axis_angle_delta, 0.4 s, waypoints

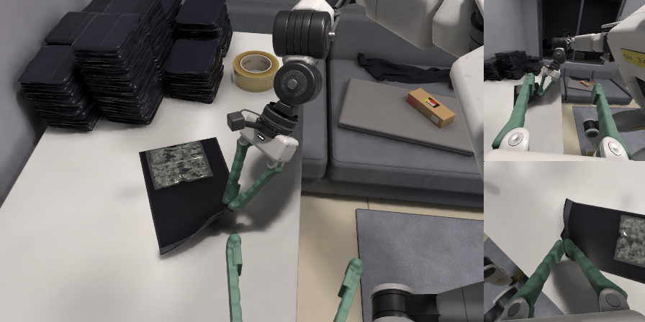R 536 -190 66, 39 44 -81, 73 -68 -2, 1. L 437 63 291, -7 -99 -7, -100 8 -6, 124. Camera 470 351 762, 7 -68 -73, -99 -11 1

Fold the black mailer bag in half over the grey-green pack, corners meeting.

right position: 1.9 -4.1 3.2; rotation: 0.53 -0.22 -0.82 17.4; gripper: 0.0
left position: 0.0 0.0 0.0
